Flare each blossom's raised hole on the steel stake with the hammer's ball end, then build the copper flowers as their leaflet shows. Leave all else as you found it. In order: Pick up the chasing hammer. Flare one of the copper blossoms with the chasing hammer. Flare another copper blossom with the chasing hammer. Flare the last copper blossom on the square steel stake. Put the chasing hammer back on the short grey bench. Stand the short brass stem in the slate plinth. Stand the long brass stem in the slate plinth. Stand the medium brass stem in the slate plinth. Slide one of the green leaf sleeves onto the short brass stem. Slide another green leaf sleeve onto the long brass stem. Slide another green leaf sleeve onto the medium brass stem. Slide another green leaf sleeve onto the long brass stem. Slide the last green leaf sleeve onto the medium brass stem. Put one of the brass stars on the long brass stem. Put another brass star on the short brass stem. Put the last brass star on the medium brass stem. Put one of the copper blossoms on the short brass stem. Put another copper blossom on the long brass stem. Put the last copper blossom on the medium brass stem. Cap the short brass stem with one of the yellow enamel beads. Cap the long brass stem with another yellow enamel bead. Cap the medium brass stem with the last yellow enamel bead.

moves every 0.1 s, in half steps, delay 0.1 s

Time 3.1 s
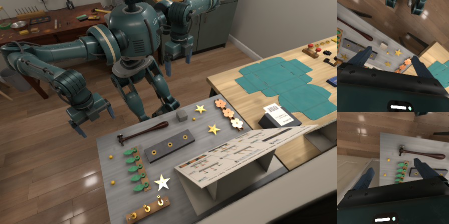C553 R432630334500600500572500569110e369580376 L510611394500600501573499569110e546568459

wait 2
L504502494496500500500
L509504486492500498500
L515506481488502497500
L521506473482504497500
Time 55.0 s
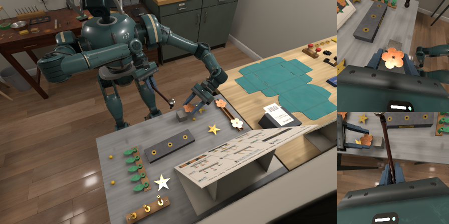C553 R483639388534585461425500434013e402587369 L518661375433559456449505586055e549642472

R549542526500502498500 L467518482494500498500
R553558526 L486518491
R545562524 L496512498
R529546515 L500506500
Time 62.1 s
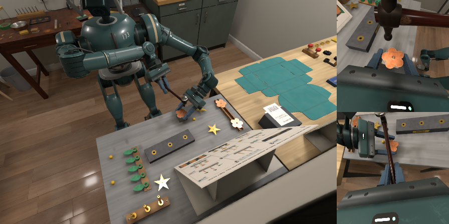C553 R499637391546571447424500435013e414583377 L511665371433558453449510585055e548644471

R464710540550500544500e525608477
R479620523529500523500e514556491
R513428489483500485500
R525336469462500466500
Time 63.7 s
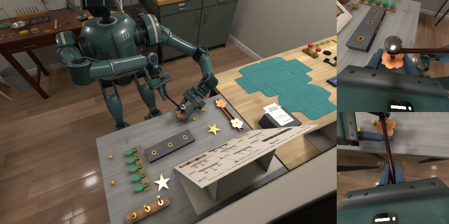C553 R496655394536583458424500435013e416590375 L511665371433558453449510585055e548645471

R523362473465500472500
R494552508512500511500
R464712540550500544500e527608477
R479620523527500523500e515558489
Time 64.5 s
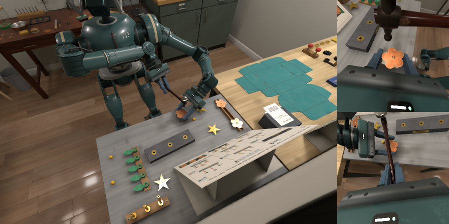C553 R499636391546570446424500435013e413582377 L511665371434558453449510585055e548644471

R466712540552500544500e525612475
R481620523529500523500e515560489
R511428488483500485500
R525336471461500468500
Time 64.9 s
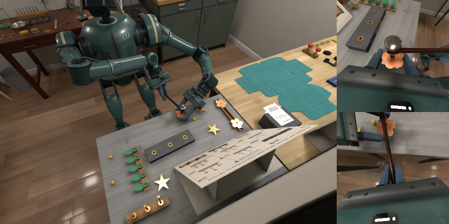C553 R496655394536584458424500435013e416590375 L511665371433558453449510585055e548644471

R523362473465500470500
R494550508510500508500
R464712540550500544500e527610477
R479618523529500525500e515558489
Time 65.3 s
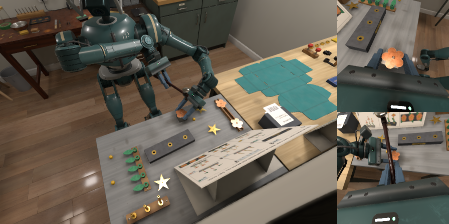C553 R498641392543575449424500435013e415586376 L511665372434558453449510585055e548644471

R511426488483500483500e490456508
R525336471462500466500e477414517
R523362473465500470500e481432517
R494550508512500511500e506524494
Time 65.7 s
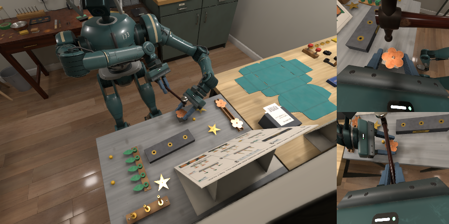C553 R498640391544574449424500435013e414585376 L511665371433558453449510585055e548644471

R464712540552500544500e529612477
R481620523529500523500e515562487
R508438490485500487500
R509402484479500483500
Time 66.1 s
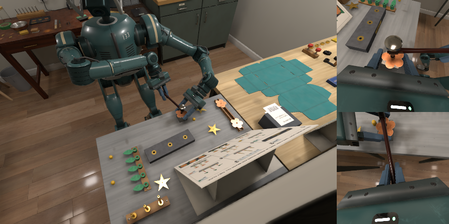C553 R496655394536584458424500435013e416591375 L511665371433558453449510585055e548644471

R494448492492500494500
R472468489504498502500
R453464484508498506500
R441468479508498508500
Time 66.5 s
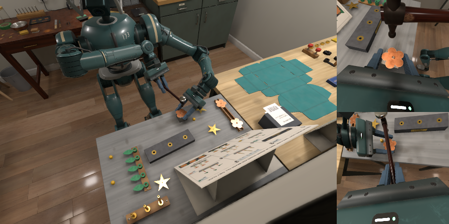C553 R494643392540580454424500435013e412587374 L511665371433558453449510585055e548644471

R441480479508500508500
R457494484506500504500
R476506491502500502500
R490506498
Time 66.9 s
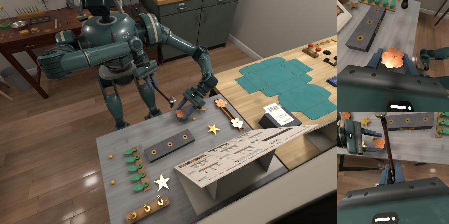C553 R482639387536584460425500434013e399585368 L511665371433558453449510585055e548644471

hold
hold
L500496500
L502488500
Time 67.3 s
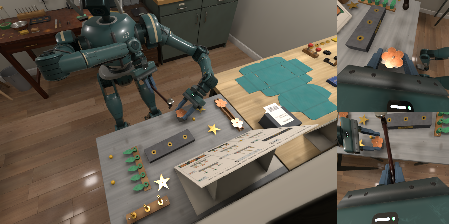C553 R481639387535584460425500434013e399585368 L511665371433558453449510585055e548644471

L514470499500496498500
L532458499500490498500
L568468501504470496500
L604484503508450494500
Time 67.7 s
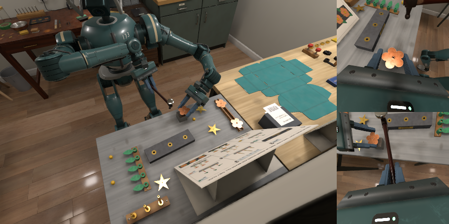C553 R481639387535584460425500434013e399585368 L516659371437560450443510582055e549642472

R500500500 L622498504506438494500
L624506502502434496500
L624512502498434498500
L624518504496434498500
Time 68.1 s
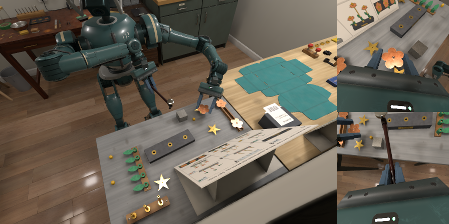C553 R481639387535584460425500434013e399585368 L546659372473564428410509542055e553634485

L622524506494432500500
L616528507490436500500
L596538506490454500500
L570546505492472500500
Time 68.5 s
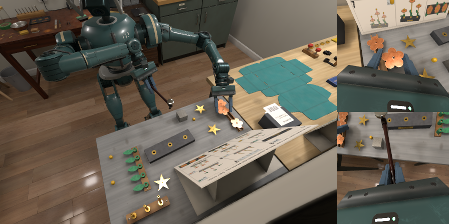C553 R481639387535584460425500434013e399585368 L571665373507559420401511499055e553632491

L538538502496486500500
L512526501
L500516500
L498510500500500500515
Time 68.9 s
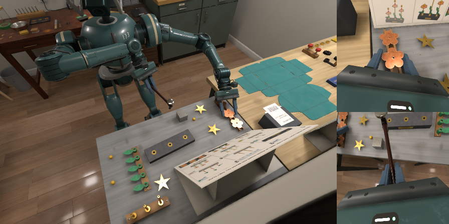C553 R481639387535584460425500434013e399585368 L576671373513557419401511492055e552634491

hold
hold
hold
hold
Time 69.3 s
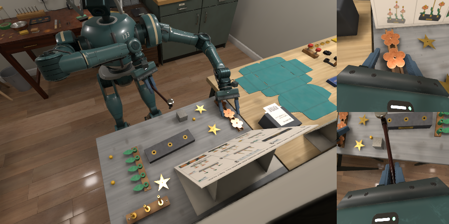C553 R481639387535584460425500434013e399585368 L577671373513556419401511491069e552634491

L492508504
L490504508
L491496518
L495484522504502502507
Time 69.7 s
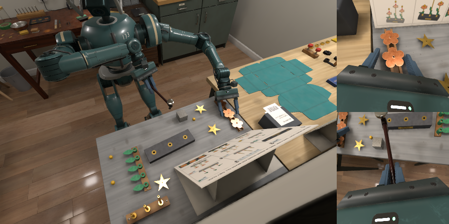C553 R481640387535585460425500434013e399585368 L575671375513557419401510492070e552633493

L510462498504500506500
L524450467502500510500
L526462447501500512500
L525480441501500512500
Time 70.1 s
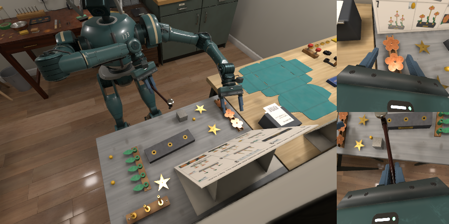C553 R481639387535584460425500434013e399585368 L580662370509559420400504492076e553634486

L516496455502500508500
L507506474
L504506490
L504502496500500500500
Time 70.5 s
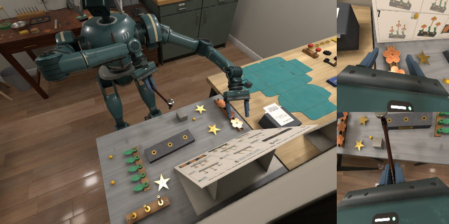C553 R481639387535584460425500434013e399585368 L582662363507560420400500492076e552637477

hold
hold
hold
L500508498500500500494
L500518492
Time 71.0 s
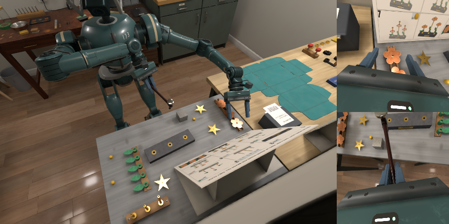C553 R481639387535584460425500434013e399585368 L582662363506560420400500492076e552637476

L499532484
L499538480
L501530486
L500518492
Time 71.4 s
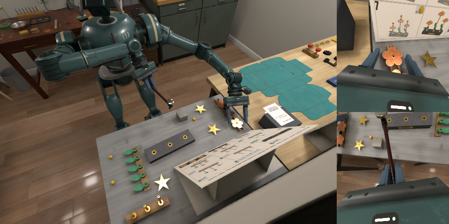C553 R481639387535584460425500434013e399585368 L582670359506560420400500492070e550640472

L500510496
L500506496500500500475
hold
hold
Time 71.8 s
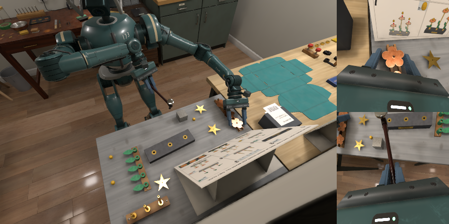C553 R481639387535584460425500434013e399585368 L582671358506560420400500492057e550641471

hold
hold
L500494500
L498484502
L482464507502508500500
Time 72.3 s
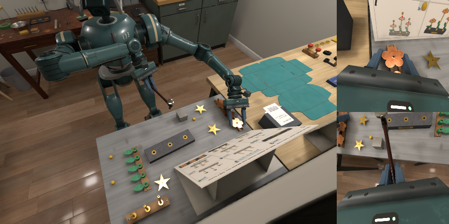C553 R481639387535584460425500434013e399585368 L582671358506560420400500492055e550640471

L457448514504518500500
L423450524508540498500
L394462533510562496500
L382474539508574498500
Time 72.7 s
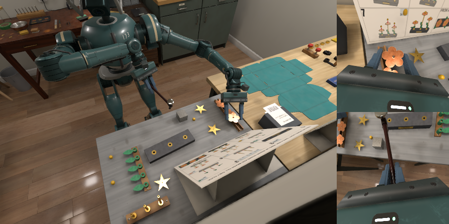C553 R481639387535584460425500434013e399585368 L573662362494563422400501508055e552637475

L376480542506576502500
L376486542500576504500
L378492542496574506500
L388502541494566508500
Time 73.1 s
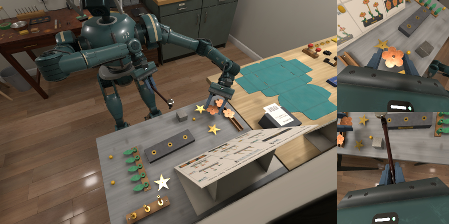C553 R481639387535584460425500434013e399585368 L547657371455565439419500559055e552636475

L402512535492552508500
L435518523496532506500
L467520512498514502500
L488512505
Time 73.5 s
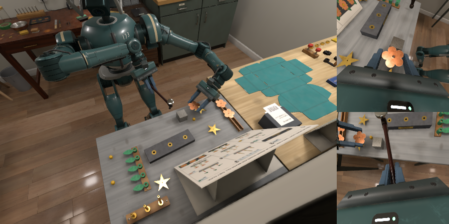C553 R481639387535584460425500434013e399585368 L526659378432560458448500585055e550640474

L496504502
hold
hold
L488504493
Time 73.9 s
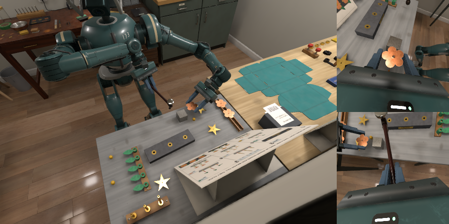C553 R481639387535584460425500434013e399585368 L525660379432560458449501586055e550640475

R502498500 L475506487
R508494504 L455506476
R518496511 L441508469
R535518520 L449514474
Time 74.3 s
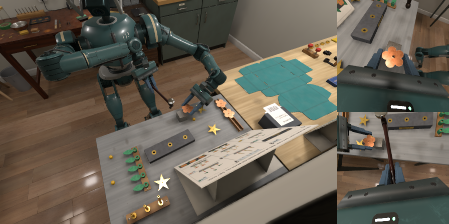C553 R483639388535585460425500434013e401585369 L516662374432560459449501586055e549643471

R549542526 L469520483
R553558528 L486518491
R547560524500502498500e553526522 L496512498
R527546515
